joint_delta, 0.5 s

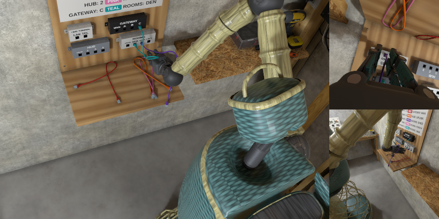R joints 130 12 29 123 29 65 -35, 784 -83 1044, 90 -9 -42, 9 100 -1, 23. Torso joints 693. Base. Camera -175 522 2260, 45 -35 -82, -46 -88 12

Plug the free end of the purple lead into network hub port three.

R612553501641576461472500
